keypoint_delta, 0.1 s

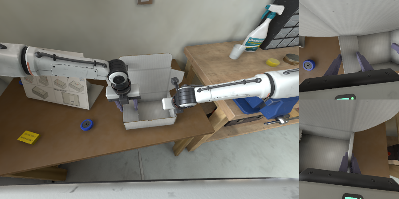R 114 542 357, -4 90 44, 99 -1 12, 9. L -104 500 323, -1 99 12, 99 0 12, 61. Base. Head -1 53. Camera 572, 0 80 60, 100 0 0

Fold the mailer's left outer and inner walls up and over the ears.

R499505500515502500497501497 L501516499490500504510500507 B500500500
